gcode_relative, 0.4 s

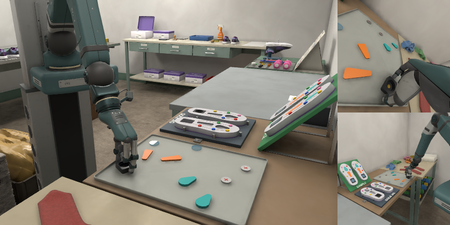R 601 -48 22, 0 -5 -100, 100 -4 0, 35, tips 15 13 124, 15 81 125, 6 43 74. Camera 1171 -352 388, -74 58 -34, 62 79 0

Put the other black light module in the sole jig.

G91 G1 X0.0 Y0.0 Z0.0 A0.0 B0.0 C0.0 S23.4
M100 (thumb) 0.0 8.0 0.1
M100 (index) 0.0 -8.7 0.0
